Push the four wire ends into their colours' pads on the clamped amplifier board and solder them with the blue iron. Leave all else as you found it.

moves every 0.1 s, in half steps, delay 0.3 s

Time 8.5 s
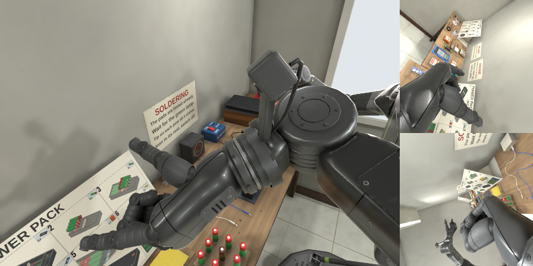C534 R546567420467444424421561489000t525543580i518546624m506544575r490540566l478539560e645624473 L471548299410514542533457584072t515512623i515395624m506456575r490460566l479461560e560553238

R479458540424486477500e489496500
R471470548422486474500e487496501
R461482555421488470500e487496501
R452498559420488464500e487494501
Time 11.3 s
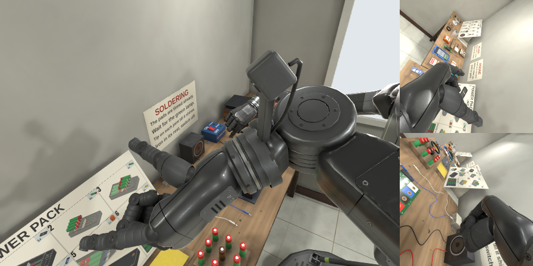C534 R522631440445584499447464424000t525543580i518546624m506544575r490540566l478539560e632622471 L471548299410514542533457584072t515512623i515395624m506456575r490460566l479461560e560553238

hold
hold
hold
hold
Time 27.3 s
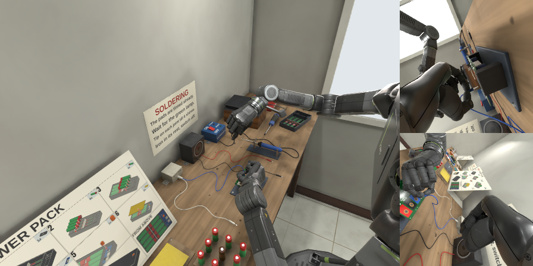C534 R524632439449586493447463424000t525544580i517546624m506544575r490540566l478539560e632622471 L530653412458533585410500456000t518463607i520448608m507455563r489457556l478459551e538642286

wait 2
L500498500
L500502500
L502506499
L503508497
L503506497
L504506494
L503508492t503486492i502513491
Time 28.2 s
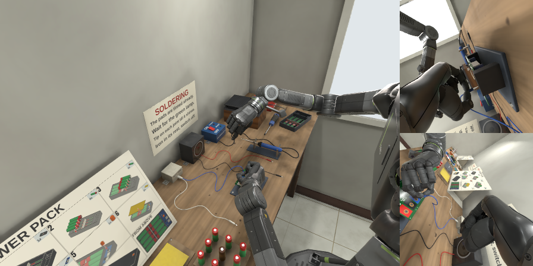C534 R524632439449586493447463424000t525544580i517546624m506544575r490540566l478539560e632622471 L530654412458533585410500456000t518463607i520448608m507455563r489457556l478459551e538642286

Lt503484490i502515489
Lt504482488i503517487
Lt504480486i504518485
Lt505478485i505520483
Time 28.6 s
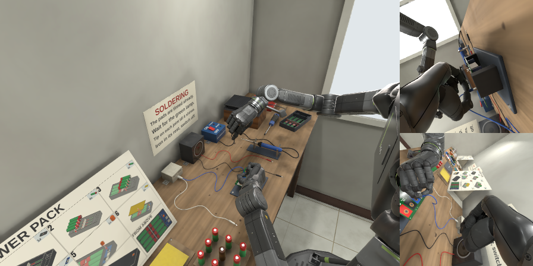C534 R524632439449586493447463424000t525544580i517546624m506544575r490540566l478539560e632622471 L530655411458532585410500456000t518463607i520448608m507455563r489457556l478459551e539642285

Lt505477484i505521482
L503508497
L502516495
L501522493
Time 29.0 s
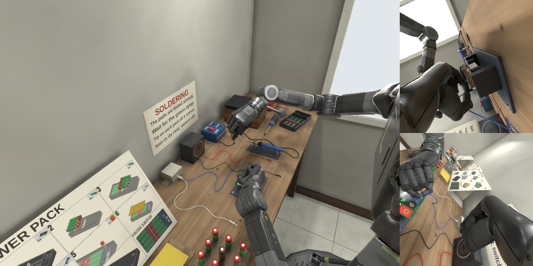C534 R524632439449586493447463424000t525544580i517546624m506544575r490540566l478539560e632622471 L530655411458532585410500456000t517463606i519448609m507455563r489457556l478459551e539642285

L502528490
L500524491
L501524493
Lt505478484
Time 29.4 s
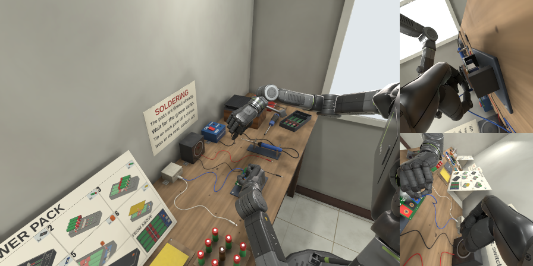C534 R524632439449586493447463424000t525544580i517546624m506544575r490540566l478539560e632622471 L530656411458532585410500456000t517462606i519448609m507455563r489457556l478459551e539643284

hold
hold
L501508497
L502498499t505483489i504518486
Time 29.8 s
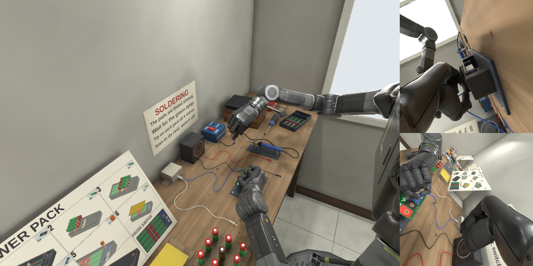C534 R524632439449586494447463424000t525544580i517546624m506544575r490540566l478539560e632622471 L530657410458531585410500456000t515462606i519447609m507455563r489457556l478459551e540643284

L500496500t502494497i502507496
Lt500501500i500499500
hold
Lt499502500i499498500
